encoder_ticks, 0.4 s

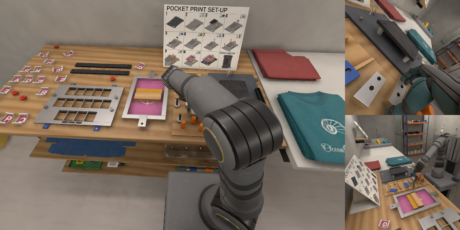R joints -57 15 -32 107 -26 78 125, 404 73 36, 0 0 -100, -1 -100 0, 62, tips 12 2 104, 18 76 105, 3 76 105. Torso joints 419. Base. Head 3 54. Camera 13 162 543, 58 3 -81, 5 -100 0
1396,2214,1680,3270,1753,2940,3466,62,12,2,104,18,76,105,3,76,105,419,0,0,2048,2081,2665

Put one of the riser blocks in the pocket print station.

1396,2222,1679,3280,1754,2922,3469,62,13,2,104,18,77,105,4,76,105,419,0,0,2048,2081,2665
